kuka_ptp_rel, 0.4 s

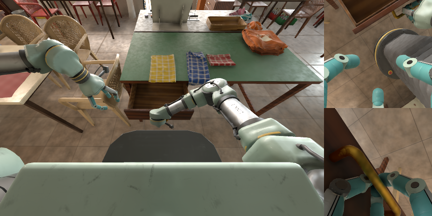R joints 69 4 -121 98 -164 84 150, 425 21 688, 36 0 -93, -46 87 -18, 0, tips 0 -10 148, 7 3 145, -5 1 147. L joints 109 63 -115 123 -100 78 -57, 403 254 960, 0 -26 -96, -1 -96 26, 60, tips 0 38 147, 33 -19 147, -33 -19 147. Torso joints 369. Base. Head 0 58. Camera 96 2 1389, 53 0 -85, 0 -100 0

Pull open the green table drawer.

R: PTP_REL {A1 -0.04, A2 -0.06, A3 -0.09, A4 0.36, A5 -0.29, A6 0.36, A7 0.24}
R: GRIP(43.1)
R: SET_thumb({thumb_x 0.0, thumb_y 13.2, thumb_z -12.3})
R: SET_index({index_x -14.2, index_y -7.8, index_z -16.3})
R: SET_middle({middle_x 13.5, middle_y -7.9, middle_z -19.8})
L: PTP_REL {A1 0.02, A2 0.06, A3 -0.01, A4 0.06, A5 -0.02, A6 0.00, A7 0.01}
L: GRIP(59.9)
